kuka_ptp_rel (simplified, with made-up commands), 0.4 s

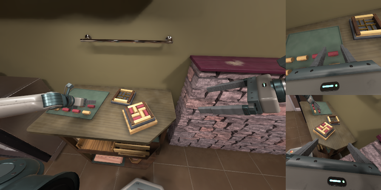R joints 56 52 -18 137 -83 86 7, 475 -167 1098, 35 68 -65, 92 -39 8, 128. L joints 47 96 -68 130 -144 42 65, 525 520 872, 71 5 -71, 7 -100 0, 61. Torso joints 634. Base. Camera 135 21 1368, 73 18 -66, 24 -97 0

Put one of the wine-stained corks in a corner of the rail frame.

R: PTP_REL {A1 -0.01, A2 0.03, A3 0.04, A4 0.06, A5 0.02, A6 -0.01, A7 0.03}
L: PTP_REL {A1 -0.28, A2 0.02, A3 -0.81, A4 -0.11, A5 -1.78, A6 -0.56, A7 1.68}
